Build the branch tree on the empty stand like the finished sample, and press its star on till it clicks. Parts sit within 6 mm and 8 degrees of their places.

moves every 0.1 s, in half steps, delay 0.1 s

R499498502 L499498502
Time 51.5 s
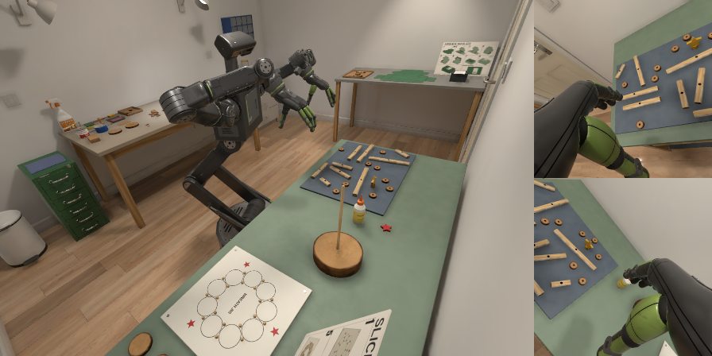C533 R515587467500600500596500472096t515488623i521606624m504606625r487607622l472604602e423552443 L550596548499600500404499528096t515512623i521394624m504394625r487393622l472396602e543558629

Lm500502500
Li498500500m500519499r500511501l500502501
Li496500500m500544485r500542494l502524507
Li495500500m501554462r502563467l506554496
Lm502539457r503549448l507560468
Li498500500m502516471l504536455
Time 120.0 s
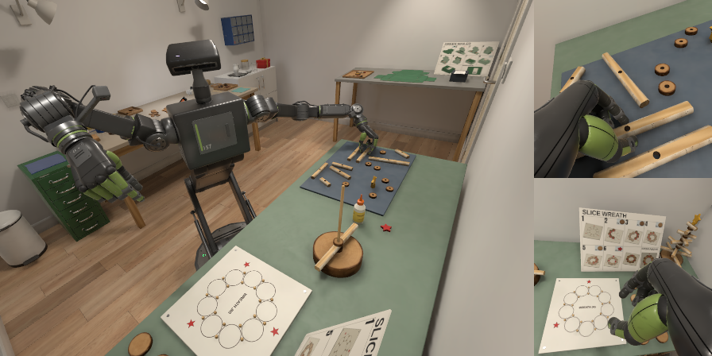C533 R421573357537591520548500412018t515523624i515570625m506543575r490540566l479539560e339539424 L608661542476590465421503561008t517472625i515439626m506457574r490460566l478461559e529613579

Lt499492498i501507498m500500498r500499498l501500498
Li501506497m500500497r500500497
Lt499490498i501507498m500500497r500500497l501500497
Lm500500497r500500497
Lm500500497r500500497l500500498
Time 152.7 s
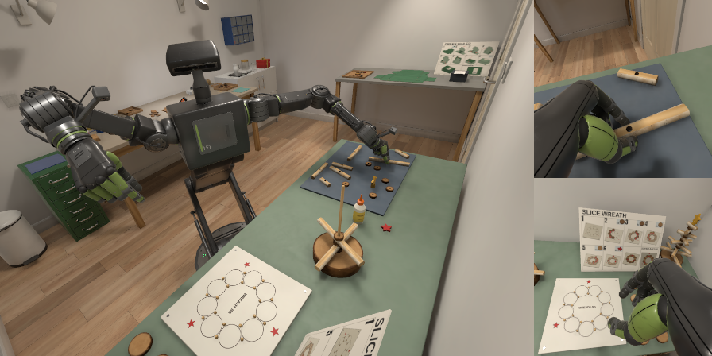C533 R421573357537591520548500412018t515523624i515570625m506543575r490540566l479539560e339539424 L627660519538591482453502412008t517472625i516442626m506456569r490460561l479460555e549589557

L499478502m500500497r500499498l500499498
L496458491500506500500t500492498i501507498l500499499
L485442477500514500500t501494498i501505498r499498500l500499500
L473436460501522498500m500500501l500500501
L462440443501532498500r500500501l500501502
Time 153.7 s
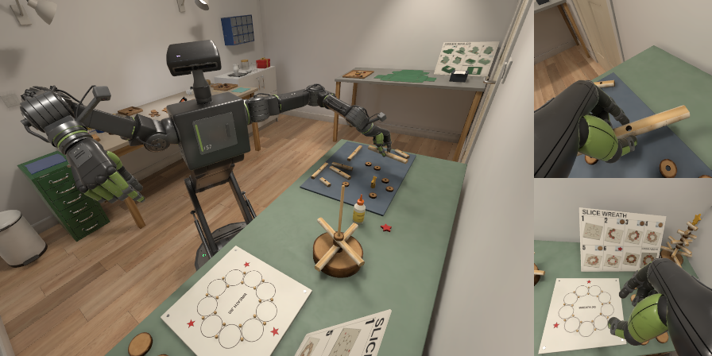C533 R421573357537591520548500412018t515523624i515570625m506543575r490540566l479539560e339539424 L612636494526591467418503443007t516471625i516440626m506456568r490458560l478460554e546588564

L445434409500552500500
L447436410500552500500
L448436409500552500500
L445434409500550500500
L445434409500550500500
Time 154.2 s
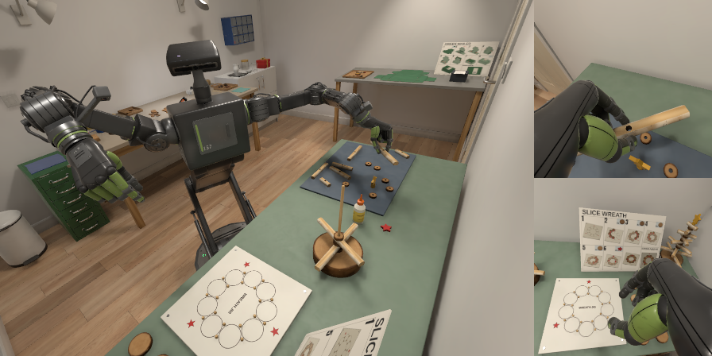C533 R421573357537591520548500412018t515523624i515570625m506543575r490540566l479539560e339539424 L597619469508591459401503488007t516471625i516440626m506456568r490458560l478460554e548587560

L446434408498552499500
L448436409497552501500e515472452
L448436409500552500500e516464441
L447434410500550500500e515462436
L445438409500550500500
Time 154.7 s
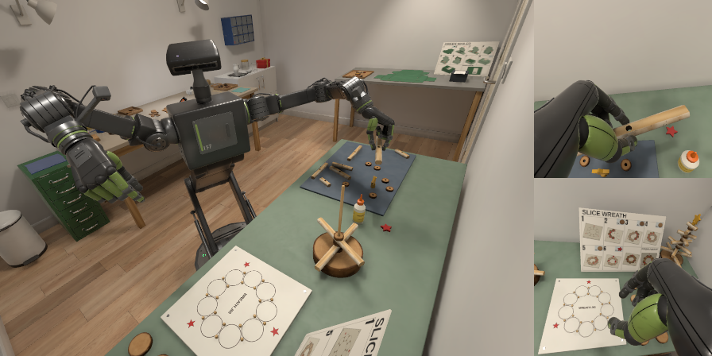C533 R421573357537591520548500412018t515523624i515570625m506543575r490540566l479539560e339539424 L582602444488591460406503535007t516471625i516440626m506456568r490458560l478460554e553580547

L444438407498552499500
L444448402498552499500
L441456399500552500500
L440468398500554500500
L438478397498554499500
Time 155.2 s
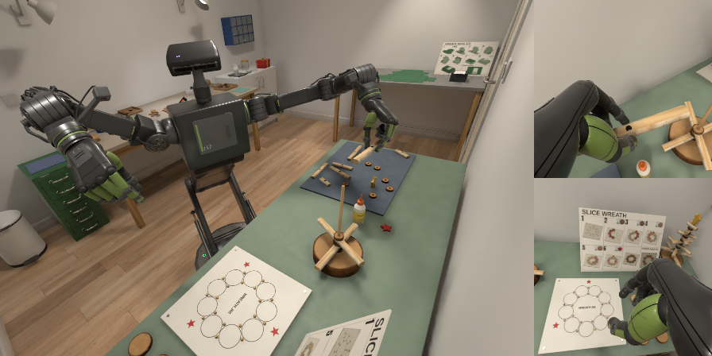C533 R421573357537591520548500412018t515523624i515570625m506543575r490540566l479539560e339539424 L567588417470591471434502575007t516471625i516440626m506456568r490458560l478460554e555571524

L439490395498552499500e477486381
L439498395498552499500i501507498e464490376
L441504403498548499500t502493498i501508498
L448510416500540500500t502492498m500500499r500500499l500499499
L461510435500530500500t501491498i501509498m500500498
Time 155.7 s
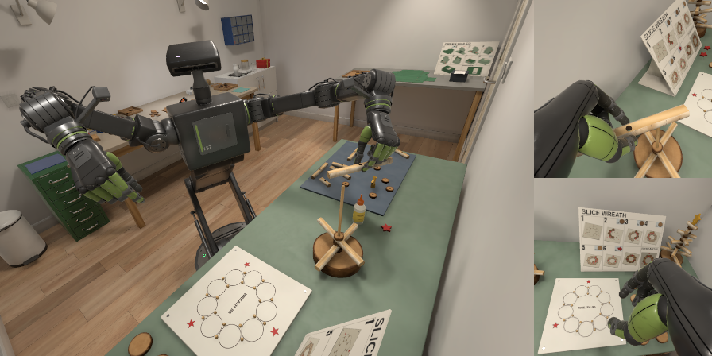C533 R421573357537591520548500412018t515523624i515570625m506543575r490540566l479539560e339539424 L550588390459591488475502597007t517471625i516440626m506456568r490458560l478460554e547568492

L474506458498522499500i501509497r500499498l500499498
L488502478498512499500m500499498
L496498494t500493498i501508497
Lt500494499i501506499m500500501r500500501l501501501
hold
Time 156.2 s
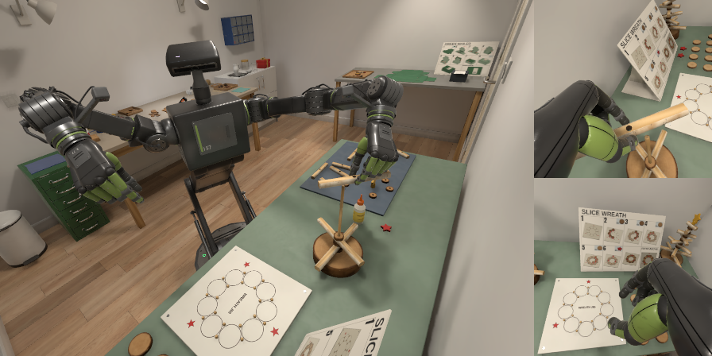C533 R420573357537591520548500412018t515523624i515570625m506543575r490540566l479539560e339539424 L545589381458591493489502599008t517471625i516441626m507455565r490458558l478459552e536569475

Lm500501502r500501502l501501502
L496500504i501506498
L487500507500502500500
L481502511500504500500
L476504512498504499500
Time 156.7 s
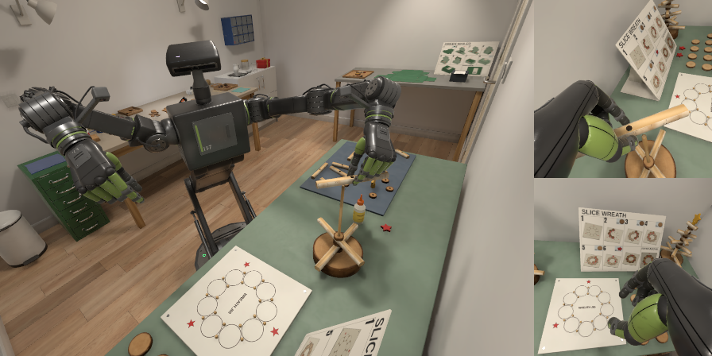C533 R421573357537591520548500412018t515523624i515570625m506543575r490540566l479539560e339539424 L544590382458591494490502599008t517471625i516441626m507456567r490459560l479460554e537569476

L478506512
L487510509499502502500
L493512505
L496512503
L498508504
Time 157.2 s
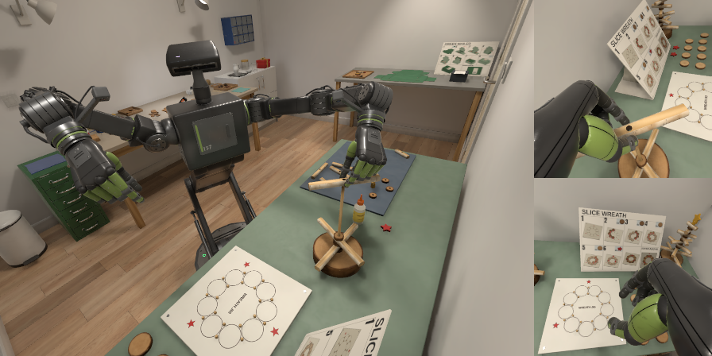C533 R421573357537591520548500412018t515523624i515570625m506543575r490540566l479539560e339539424 L540592384458591494492503600008t517471625i516441626m507456567r490459560l479460554e541571480

L500508504
L501506503
hold
hold
hold
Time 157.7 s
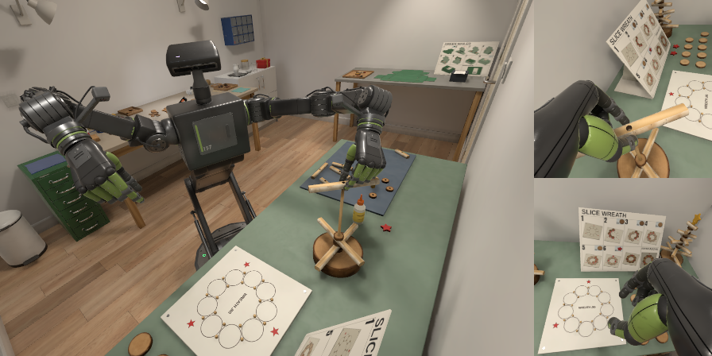C533 R421573357537591520548500412018t515523624i515570625m506543575r490540566l479539560e339539424 L540594383458590494492503600007t517471625i516440626m507456567r490459560l479460554e541573481

L498512504
L498530504
L501554503e511522505
L501570503
L501580503500500500500
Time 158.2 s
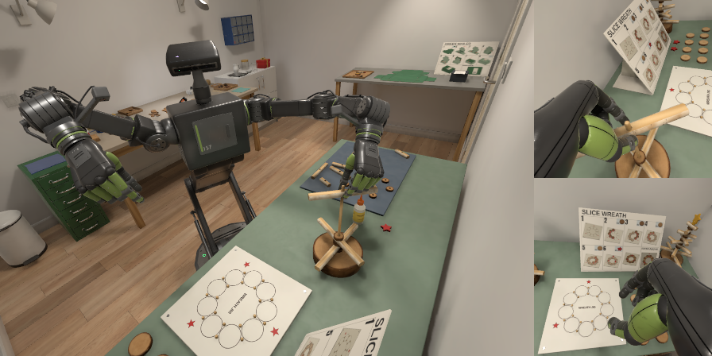C533 R421573357537591520548500412018t515523624i515570625m506543575r490540566l479539560e339539424 L539603383458591494492503600007t517471625i516440626m507456567r490459560l479460554e543576482

L501584503
L499584502
L501584503
L501582503e501538503
L499578502e498536499
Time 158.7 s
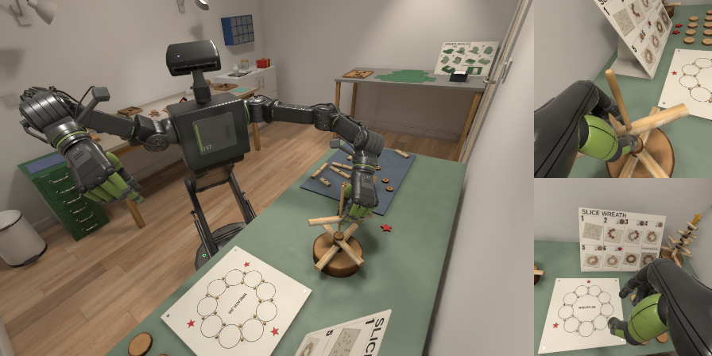C533 R421573357537591520548500412018t515523624i515570625m506543575r490540566l479539560e339539424 L540626384458591494492502600007t517471625i516440626m507456567r490459560l479460554e545588484

L499562502e497528496
L499542502
L499518502
hold
hold
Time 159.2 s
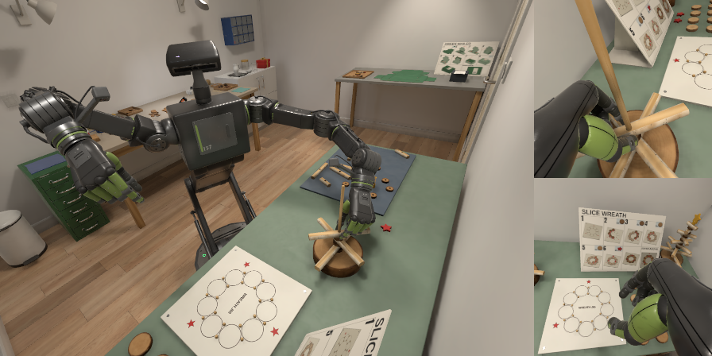C533 R421573357537591520548500412018t515523624i515570625m506543575r490540566l479539560e339539424 L539638384458591494492503600007t517471625i516440626m507456567r490459560l479460554e545594484

hold
Lt500495499i501505499
Lt500498500i500502500
Lt500501500i500499500
Lt500503500i499497500
Lt500505499i499495499
Lt499508499i499488499m500500502r500500502l500500502
L501498503t499504499i500491499m500499503r500500503l500500503
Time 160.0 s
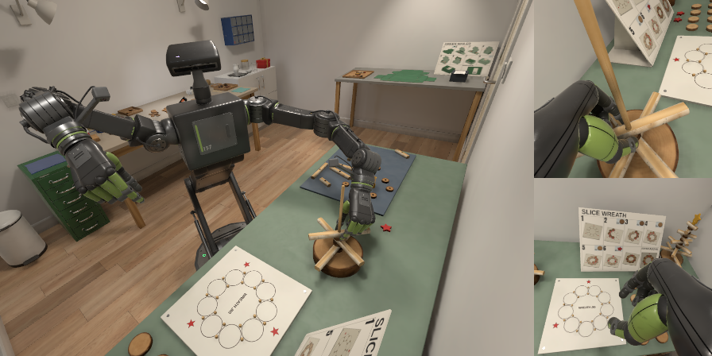C533 R421573357537591520548500412018t515523624i515570625m506543575r490540566l479539560e339539424 L539639384458591494492502600012t517474625i515437626m507456567r490459560l479460554e545594484

Lt499501500i500495500m500499504r500500503
Lm500500502l500500502
Lt499499500i500501500m500500502r500500502
L501496503m500500502l500500501
L505488503t500499500l500500501
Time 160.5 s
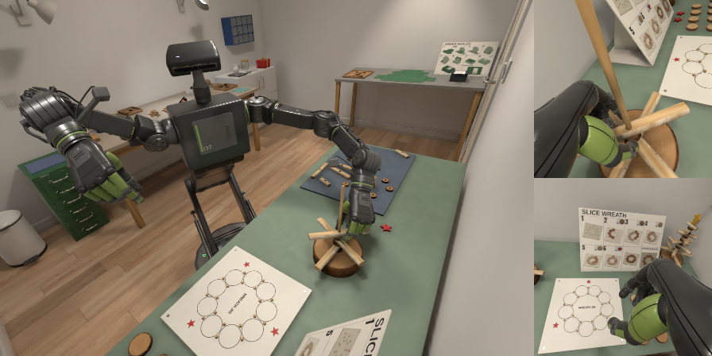C533 R421573357537591520548500412018t515523624i515570625m506543575r490540566l479539560e339539424 L540639384458591494492503600020t515478624i515429625m507456572r490459564l478460558e545594484

L512476504m499500502r500501501
L518464505
L524456505m500501501r500501501l501501501
L522460505
L516472504
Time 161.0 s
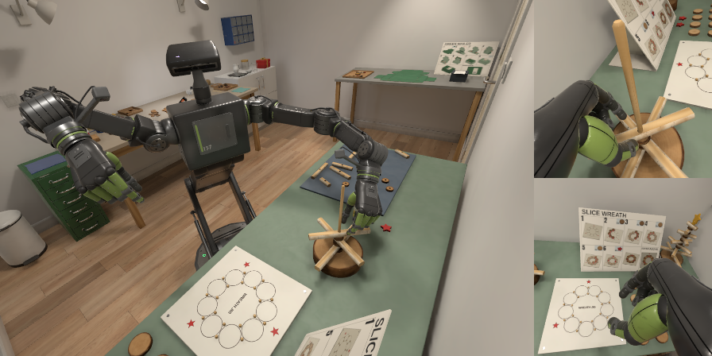C533 R421573357537591520548500412018t515523624i515570625m506543575r490540566l479539560e339539424 L544631384458591494492503600019t515477624i515429625m506456574r490460566l479461560e545591484

L508484502
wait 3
Lt500501500i500499500
Lt499508502i499490502
Lt500521502i500480502
Lt500528499i500471498
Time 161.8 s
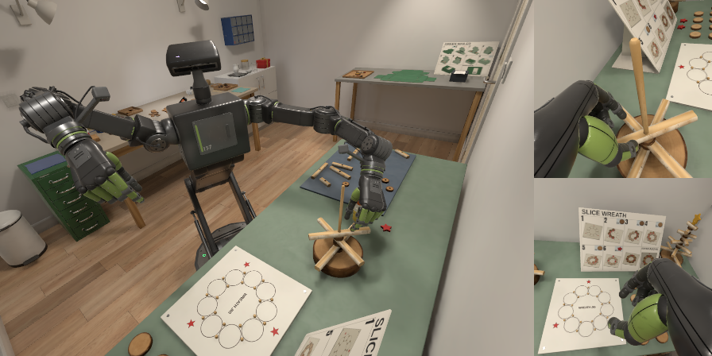C533 R421573357537591520548500412018t515523624i515570625m506543575r490540566l479539560e339539424 L546629384458591494492503600023t515479625i515426626m506457574r490460566l479461560e544590483

Lt501526497i501477496
hold
Li500495499
hold
hold
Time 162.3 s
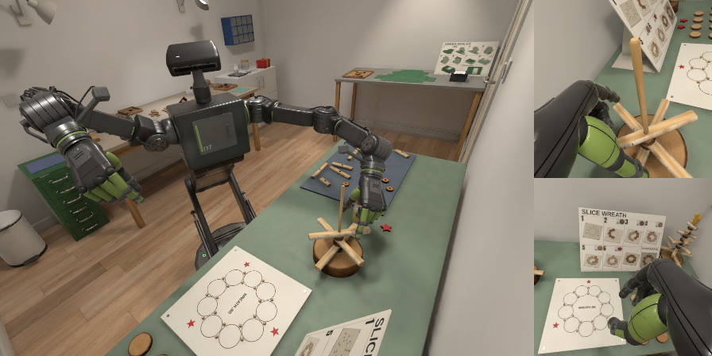C533 R421573357537591520548500412018t515523624i515570625m506543575r490540566l479539560e339539424 L546629384458591494492503600071t515512623i515394624m506457574r490460566l479461560e544590483

hold
L504498518500498500500t500485501i500511501
L509498536500492500500t500484500
L518498567500484500500t500486497i500513498
L523498592499478502500t500490492i500514488e546492613
L528498613499474502500t500488484i501515483e542486631
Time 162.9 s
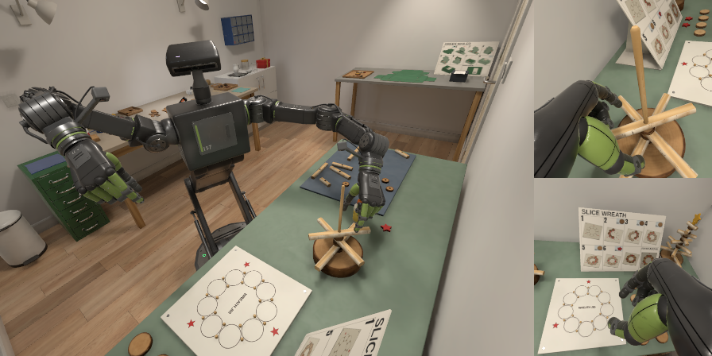C533 R421573357537591520548500412018t515523624i515570625m506543575r490540566l479539560e339539424 L548629391459591492486502599049t516496623i515407624m506457574r490460566l479461560e549590493

L528498622501472503500t500490486i501511487e530484636
L527498624501470503500t500494495i499500500
L528498622501470503500t500493499i501506499m500500498r500500498l500500498
L533502622502470501500t501497498i501502498m500499500r499500500l500499500
L535506621502470501500t500501497i501501496m500500501r500500501l500500501
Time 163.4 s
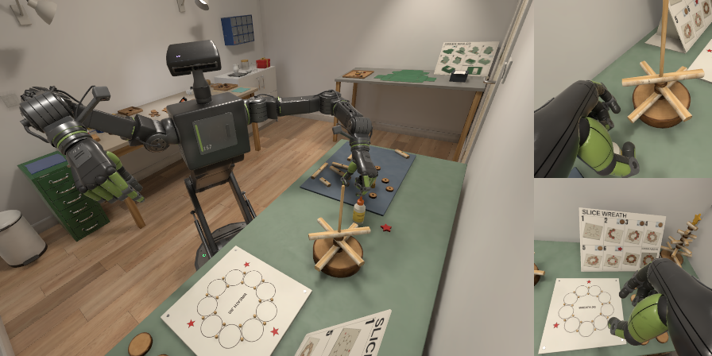C533 R421573357537591520548500412018t515523624i515570625m506543575r490540566l479539560e339539424 L556629422461590480460503591026t516482609i516423611m506457574r490460566l479461559e556587530

L542510617501470503500t500501498i500500499r500500501l500500501
L547512616501470503500
L552516611501470503500i500501500
L555520608502470501500
L560526604502470501500
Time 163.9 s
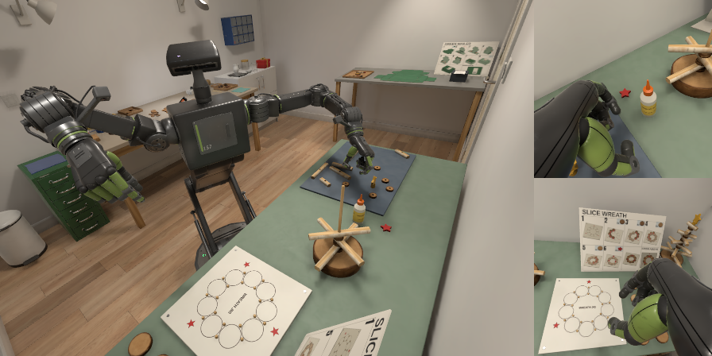C533 R421573357537591520548500412018t515523624i515570625m506543575r490540566l479539560e339539424 L568632454467590470435502576024t516480606i517426608m506457575r490460566l479461560e548587560

L564530599499470502500
Re501500498 L569532595499470502500e463502551
L571532594502470501500e469504540
L572534592500470500500e475502532
L570536591500470500500e478500525
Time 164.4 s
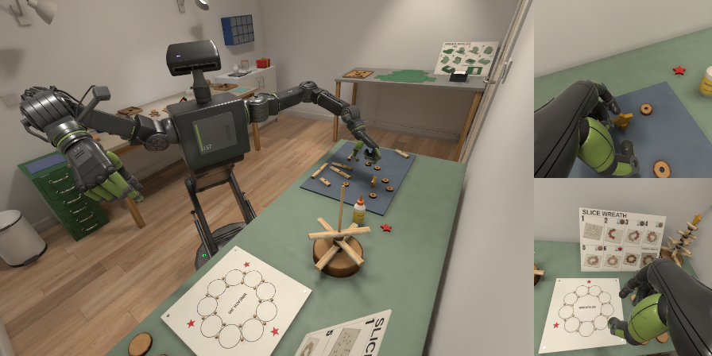C533 R421573357537591520548500412018t515523624i515570625m506543575r490540566l479539560e339539424 L586640480476589462416501555024t516480606i517426607m506457575r490460566l479461560e537587576

L569536589500470500500
L568536583500472500500
L558540567500478500500
L545544545502484501500
L528542521502490501500
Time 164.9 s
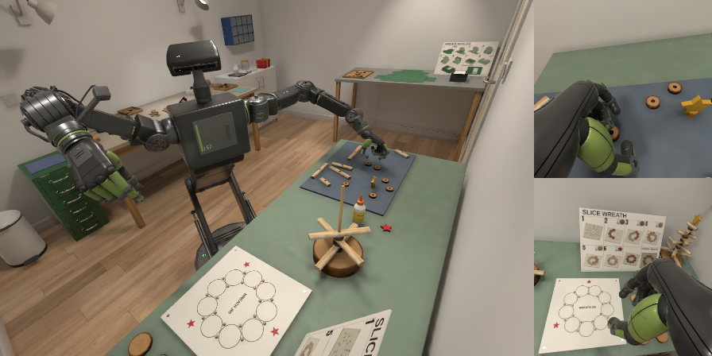C533 R421573357537591520548500412018t515523624i515570625m506543575r490540566l479539560e339539424 L604651503486589457405500532024t516480606i517426607m506457575r490460566l479461560e534587580

L515534505
L506518501
L501504498
hold
hold
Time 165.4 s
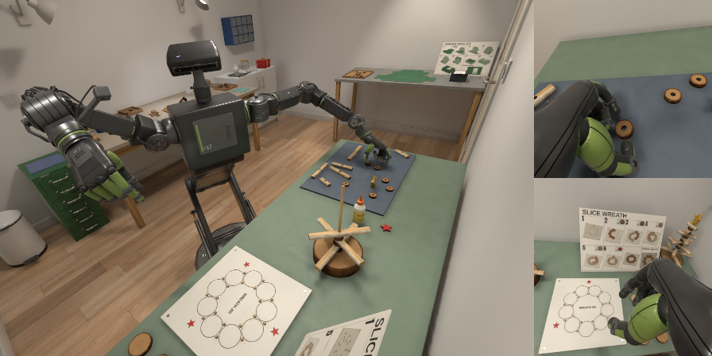C533 R421573357537591520548500412018t515523624i515570625m506543575r490540566l479539560e339539424 L609658506487589457404500528024t516480606i517426607m506457575r490460566l479461560e536588577

hold
hold
L497498496
L496498496
hold
hold
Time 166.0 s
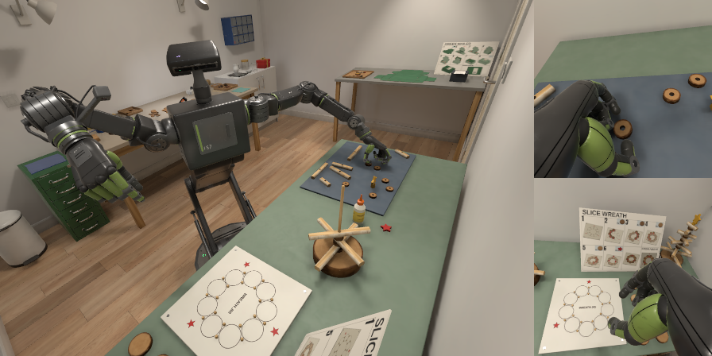C533 R421573357537591520548500412018t515523624i515570625m506543575r490540566l479539560e339539424 L609658505487589457404500528024t516480606i517426607m506457575r490460566l479461560e537587577

hold
L505508498
L510516498
L508522497
L506522496
L503520499
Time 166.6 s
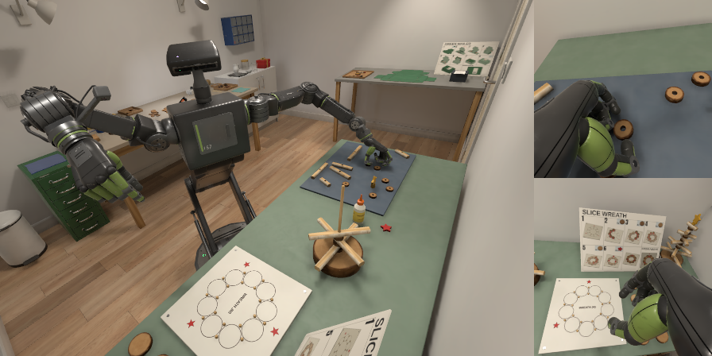C533 R421573357537591520548500412018t515523624i515570625m506543575r490540566l479539560e339539424 L610662505487589457404500528024t516480606i517426607m506457575r490460566l479461560e538588575

L500514500
L498506499
L498500499
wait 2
Lt500496500i500505500
hold
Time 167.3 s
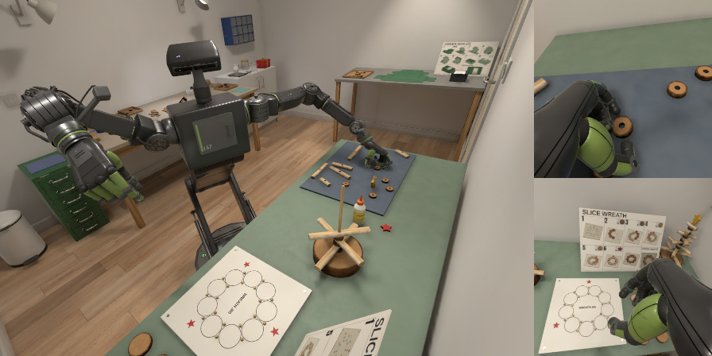C533 R421573357537591520548500412018t515523624i515570625m506543575r490540566l479539560e339539424 L611665505487589457404500528024t516480606i517426607m506457575r490460566l479461560e539589573

Li500505500
L500500500t500497500i500505500
Lt500497500
Li500505500
Lt499500500i500501500m500500499l500500499
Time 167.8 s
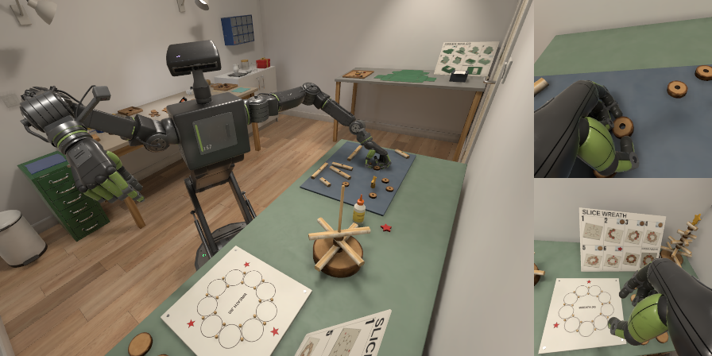C533 R421573357537591520548500412018t515523624i515570625m506543575r490540566l479539560e339539424 L611665505487589457404500528016t517476606i517434608m506457575r490460566l479461560e539589573

Lm500500498r500500498l500500498
Lm500500497
Lr500499498l501500498
Lt500499500i500502499m500500498r500499498
hold
hold
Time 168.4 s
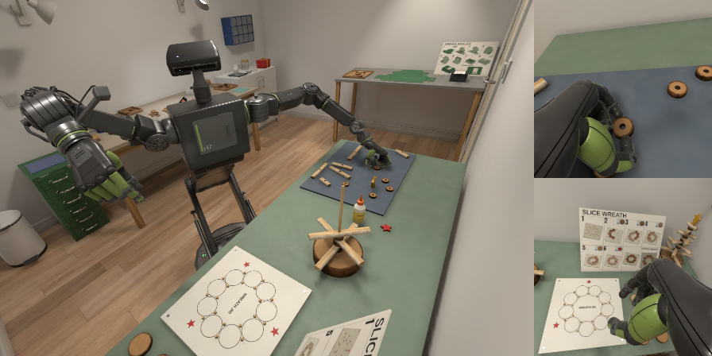C533 R421573357537591520548500412018t515523624i515570625m506543575r490540566l479539560e339539424 L611665505487589457404500528015t517476606i517434607m506457571r490459563l479461557e539589573

L498486499
L497470496
L494456490
L486450479
L472448454e495492509
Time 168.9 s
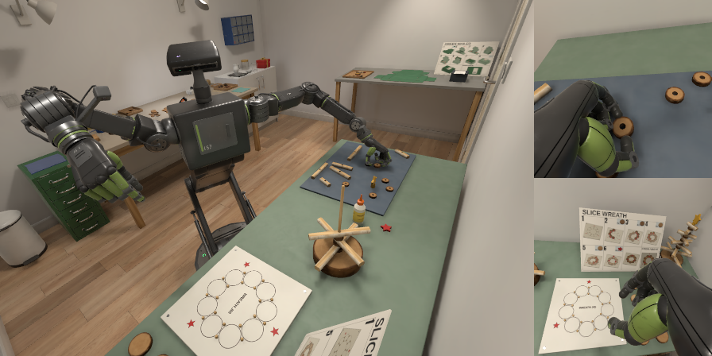C533 R421573357537591520548500412018t515523624i515570625m506543575r490540566l479539560e339539424 L610660504487589457404500528015t517476606i517434607m506457571r490459563l479461557e538588575

L455450430e500496500
L448448413
L442448406
L441446403
L442444406
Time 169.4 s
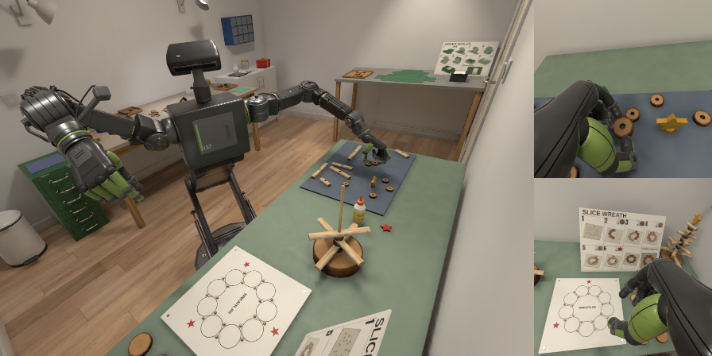C533 R421573357537591520548500412018t515523624i515570625m506543575r490540566l479539560e339539424 L599647486487589457404500528015t517476606i517434607m506457571r490459563l479461557e539586574

L440446405
L440446405
L440446405
L442446406
L442446406
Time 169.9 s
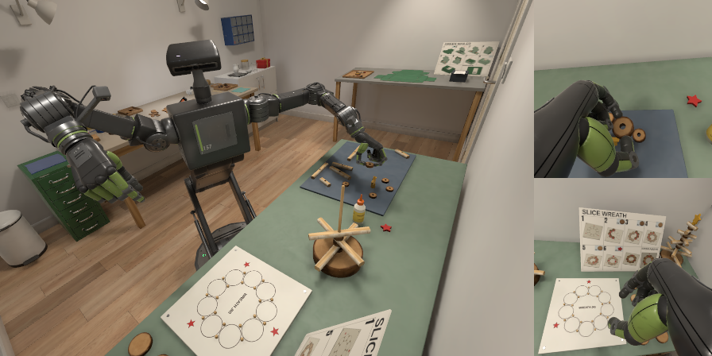C533 R421573357537591520548500412018t515523624i515570625m506543575r490540566l479539560e339539424 L583633460487589457404500528015t517476606i517434607m506457571r490459563l479461557e547587562

L440446405
L440446405e526488408
L441446408e522482403
L441446408e516476398
L441446408
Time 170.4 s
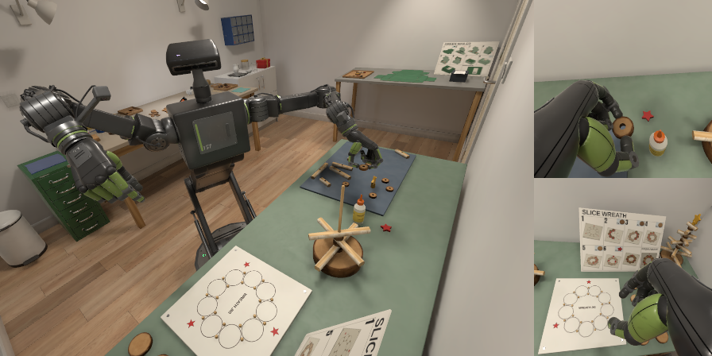C533 R421573357537591520548500412018t515523624i515570625m506543575r490540566l479539560e339539424 L568618434487589457404500528015t517476606i517434607m506457571r490459563l479461557e555584539

L441444408
L439446407498500499500
L439446407
L441446408
L445448414e465462400
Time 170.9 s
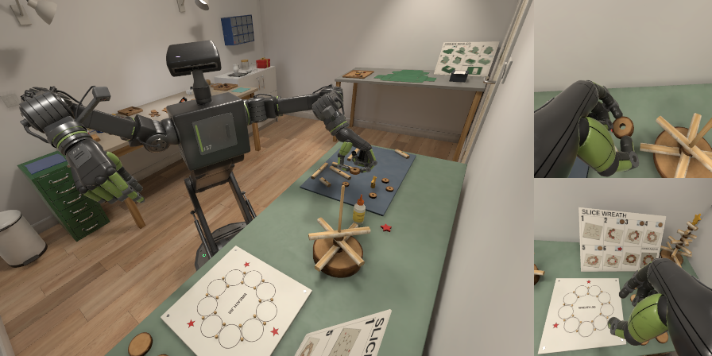C533 R421573357537591520548500412018t515523624i515570625m506543575r490540566l479539560e339539424 L552605408487589456404500528015t517476606i517434607m506457571r490459563l479461557e554578509

L450452421
L464464444
L477478466
L491488487
hold
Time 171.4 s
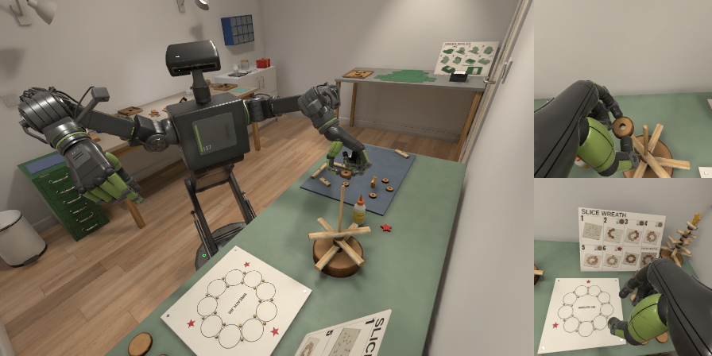C533 R420573357537591520548500412018t515523624i515570625m506543575r490540566l479539560e339539424 L541594390487589457404500528015t517476606i517434607m506457571r490459563l479461557e546571489

L501498503
hold
hold
hold
L502498505
hold
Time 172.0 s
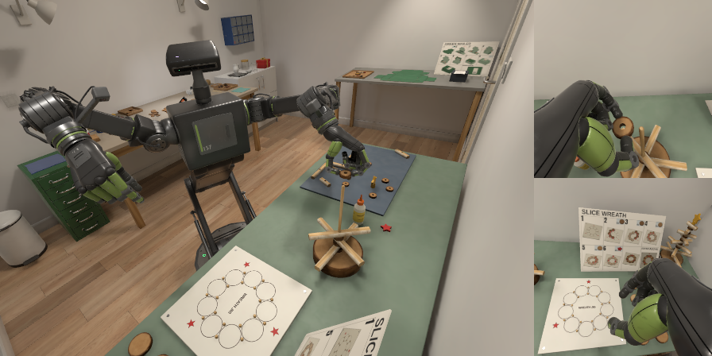C533 R421573357537591520548500412018t515523624i515570625m506543575r490540566l479539560e339539424 L541594389487589456404500528015t517476606i517434607m506457571r490459563l479461557e545570488

L502498505
hold
hold
hold
L496500494
L492502485
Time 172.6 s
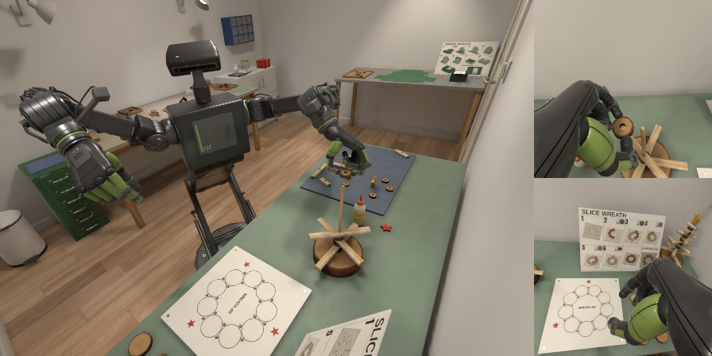C533 R421573357537591520548500412018t515523624i515570625m506543575r490540566l479539560e339539424 L541594389487589456404500528015t517476606i517434607m506457571r490459563l479461557e546571489

L488504478
L491504478
L491508482
L494510490
L497510496
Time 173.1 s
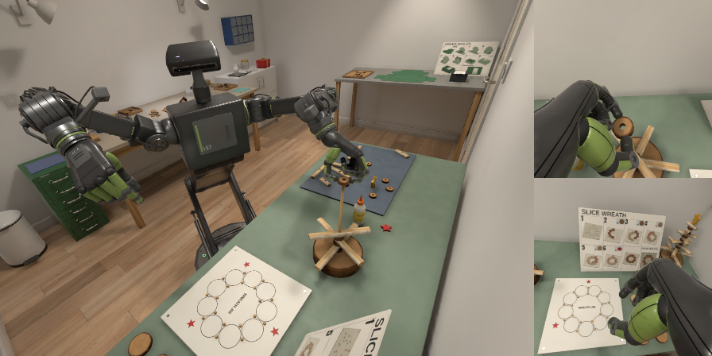C533 R421573357537591520548500412018t515523624i515570625m506543575r490540566l479539560e339539424 L538596384487589456404500528015t517476606i517434607m506457571r490459563l479461557e543571484

L500510500
L501510503
L501508503
L501504503
hold
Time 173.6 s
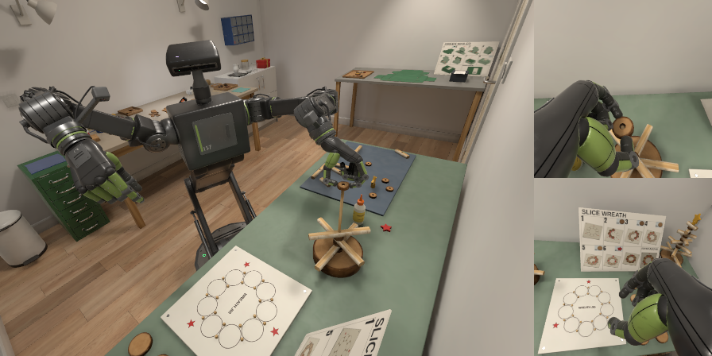C533 R421573357537591520548500412018t515523624i515570625m506543575r490540566l479539560e339539424 L538599383487589456404500528015t517476606i517434607m506457571r490459563l479461557e543573483

hold
L501514503
L501536503
L501562503e507526504
L501578503e507530504
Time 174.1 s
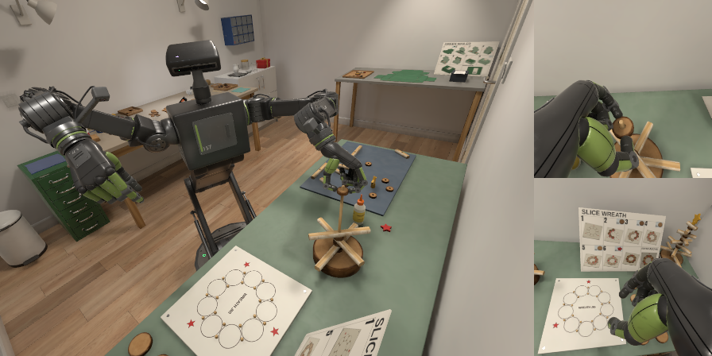C533 R420573357537591520548500412018t515523624i515570625m506543575r490540566l479539560e339539424 L538605383487589456404500528015t517476606i517434607m506457571r490459563l479461557e543575483

L501588503e507540504
L501592503e504546500
L501592503e504542502
L499588502
L499568502
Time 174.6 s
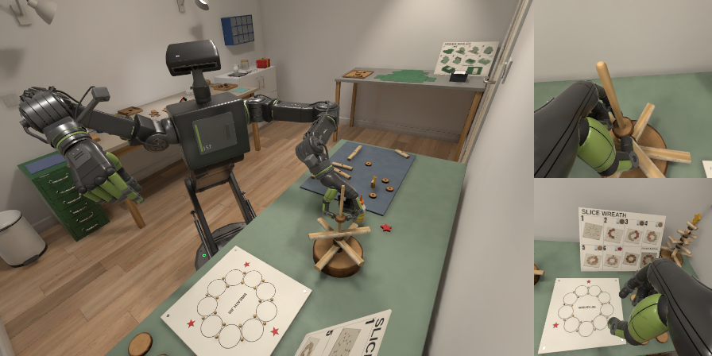C533 R421573357537591520548500412018t515523624i515570625m506543575r490540566l479539560e339539424 L538629383487589456404500528015t517476606i517434607m506457571r490459563l479461557e545585484

L499548502
L501522503
hold
hold
hold
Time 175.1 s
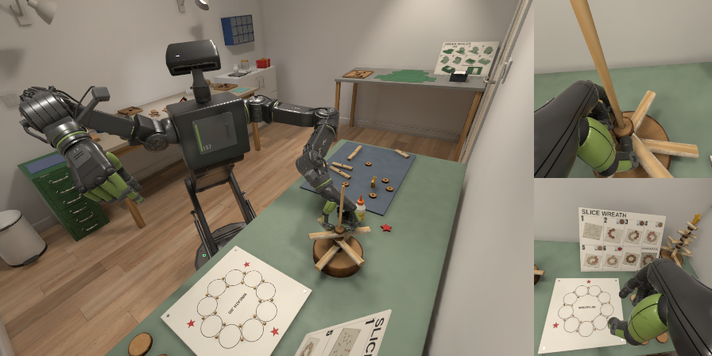C533 R421573357537591520548500412018t515523624i515570625m506543575r490540566l479539560e339539424 L538638383487589456404500528015t517476606i517434607m506457571r490459563l479461557e545591484

Li500501500
Li500501500
Lt500502500i500498500
L499498502t500505501i500496500
Lt498506501i499492499m500500501r500500501l500500501
